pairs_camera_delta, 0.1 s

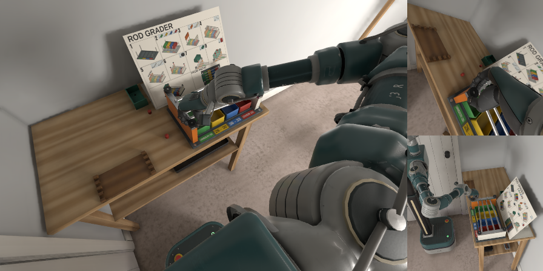R -40 -44 611, 0 52 85, -91 -36 22, 20, tips 16 29 124, 24 63 125, 6 64 124, -10 40 62, -21 39 56. Base. Head -32 59. Camera 631, 0 -52 -85

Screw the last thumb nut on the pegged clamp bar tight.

position x=-1 y=-1 z=+0 rotation rx=-0.1 ry=+2.6 rz=+4.3 grip=-15 thumb thumb_x=+2 thumb_y=+31 thumb_z=-13 index index_x=-2 index_y=-13 index_z=-5 middle middle_x=+0 middle_y=-15 middle_z=-6 ring ring_x=+0 ring_y=+0 ring_z=-3 little little_x=+1 little_y=+0 little_z=-2 | base forward=+0 left=+0 turn_left=+0.0
